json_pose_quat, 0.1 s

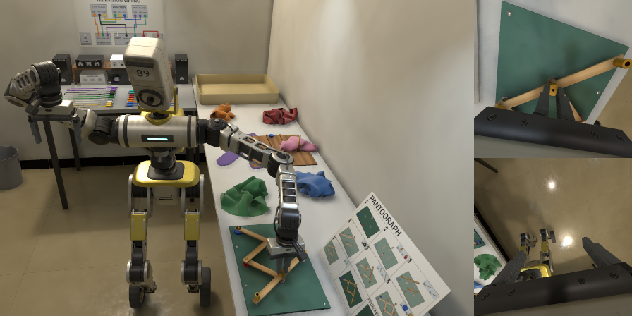R 328 -270 421, 0 0 -100, 0 -100 0, 110. L 525 434 61, 1 0 -100, 17 -99 0, 13. Base. Camera 1403 192 999, -86 7 -51, 6 100 5
{"right": {"position": [0.328, -0.270, 0.421], "rotation": [0.001, -1.000, 0.000, -0.001], "gripper": 0.110}, "left": {"position": [0.525, 0.434, 0.061], "rotation": [0.001, -0.996, -0.086, -0.007], "gripper": 0.013}, "base": [0.000, 0.000, 0.000]}

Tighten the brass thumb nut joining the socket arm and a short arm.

{"right": {"position": [0.331, -0.268, 0.421], "rotation": [0.000, -1.000, 0.000, 0.000]}, "left": {"position": [0.523, 0.435, 0.062], "rotation": [0.000, -0.997, -0.081, -0.001]}}
